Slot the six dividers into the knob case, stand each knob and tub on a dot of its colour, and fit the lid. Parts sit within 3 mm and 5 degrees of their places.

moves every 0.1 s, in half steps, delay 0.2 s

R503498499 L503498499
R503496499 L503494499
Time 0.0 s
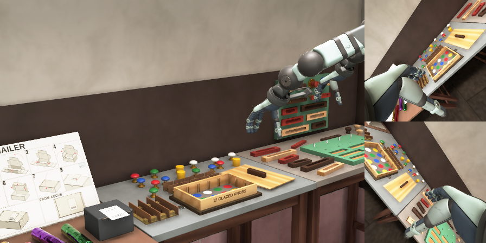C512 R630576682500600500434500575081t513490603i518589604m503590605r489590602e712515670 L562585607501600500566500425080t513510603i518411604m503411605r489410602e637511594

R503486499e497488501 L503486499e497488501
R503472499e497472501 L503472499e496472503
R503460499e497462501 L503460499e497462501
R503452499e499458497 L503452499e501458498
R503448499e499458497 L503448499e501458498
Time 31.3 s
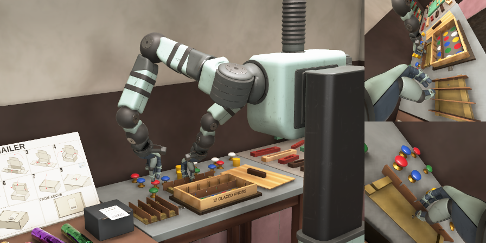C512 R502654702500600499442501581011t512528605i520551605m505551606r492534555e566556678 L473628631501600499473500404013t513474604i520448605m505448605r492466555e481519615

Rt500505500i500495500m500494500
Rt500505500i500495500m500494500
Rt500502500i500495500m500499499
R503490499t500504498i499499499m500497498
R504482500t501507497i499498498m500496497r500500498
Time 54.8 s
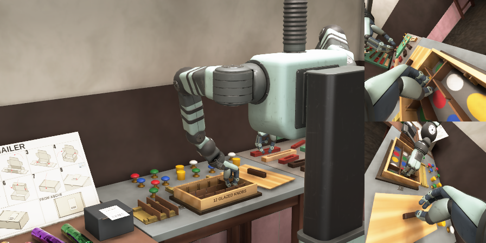C512 R579629708500600499400500505013t513526604i520552605m505552605r492534555e637520699 L540656679504600502417504444001t513468604i519454605m503455605r492463547e504548636

Lt500507500i501495500m501494500r500501504
Lt500504500r500501504
L501494498m501499500r500501505
L499470497i501499500m501500500r500501504
L494444493m501500500r500501504
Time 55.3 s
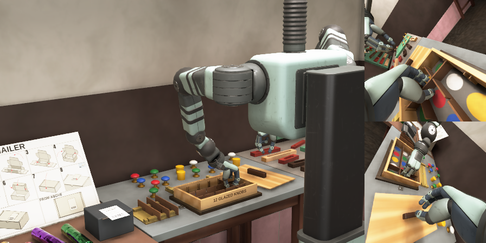C512 R579629708500600499400500505013t513526604i520552605m505552605r492534555e637520699 L540656679504600502417504444013t513474604i519448605m504448605r492465552e504548636

L474430479
L450432461499500502500
L425456447
L410482438497500501500
R499498497 L403494435
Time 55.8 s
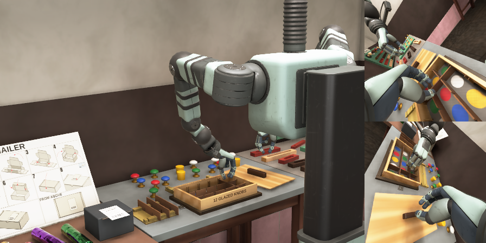C512 R579629708500600499400500505013t513526604i520552605m505552605r492534555e637520699 L533641674503600502417503444013t513474604i520448605m505448605r492466555e497531632

L402498432499500502500
L403500433e445494452
L405500434498500504500e448498451
L403500433e457500455
L403500435499498502500e459504455
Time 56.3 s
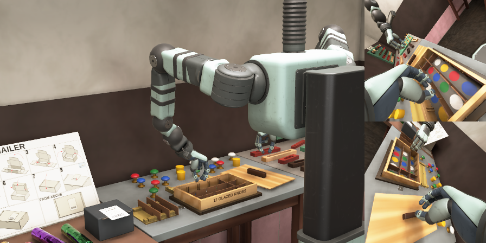C512 R579629708500600499400500505013t513526604i520552605m505552605r492534555e637520699 L506640656502600501417502444013t513474604i520448605m505448605r492466555e482528620

L402500436499498502500e459506450
L403502435e462508449
L404508435499500502500e466516451
L413516440498500504500e468526454
L439528456e477540469
